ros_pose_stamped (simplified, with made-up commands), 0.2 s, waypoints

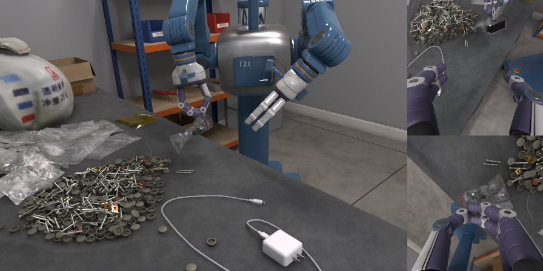R 581 -168 140, 5 15 -99, 7 -99 -14, 0, tips 0 -11 148, 12 -4 136, -12 -4 136. L 665 6 157, -8 -67 -74, -97 23 -11, 105, tips 0 62 145, 12 -60 147, -12 -60 147. Camera 1449 -13 450, -91 -15 -40, -13 99 -7
right_pose: {position: {x: 0.5805, y: -0.1680, z: 0.1404}, orientation: {x: -0.996, y: -0.035, z: -0.027, w: 0.073}}
right_gripper: {position: 0.0000}
right_thumb: {thumb_x: 0.0000, thumb_y: -0.0112, thumb_z: 0.1480}
right_index: {index_x: 0.0115, index_y: -0.0038, index_z: 0.1365}
right_middle: {middle_x: -0.0115, middle_y: -0.0042, middle_z: 0.1361}
left_pose: {position: {x: 0.6654, y: 0.0058, z: 0.1568}, orientation: {x: 0.563, y: -0.744, z: 0.260, w: 0.249}}
left_gripper: {position: 0.1047}
left_thumb: {thumb_x: 0.0000, thumb_y: 0.0616, thumb_z: 0.1453}
left_index: {index_x: 0.0115, index_y: -0.0602, index_z: 0.1467}
left_middle: {middle_x: -0.0115, middle_y: -0.0602, middle_z: 0.1467}

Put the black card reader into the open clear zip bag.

right_pose: {position: {x: 0.5816, y: -0.1778, z: 0.1804}, orientation: {x: -0.997, y: -0.066, z: -0.025, w: 0.024}}
right_thumb: {thumb_x: 0.0000, thumb_y: -0.0083, thumb_z: 0.1467}
right_index: {index_x: 0.0115, index_y: -0.0061, index_z: 0.1353}
right_middle: {middle_x: -0.0115, middle_y: -0.0069, middle_z: 0.1346}
left_pose: {position: {x: 0.6664, y: 0.0069, z: 0.1583}, orientation: {x: 0.563, y: -0.744, z: 0.258, w: 0.249}}
left_thumb: {thumb_x: 0.0000, thumb_y: 0.0623, thumb_z: 0.1454}
left_index: {index_x: 0.0115, index_y: -0.0604, index_z: 0.1464}
left_middle: {middle_x: -0.0115, middle_y: -0.0604, middle_z: 0.1464}
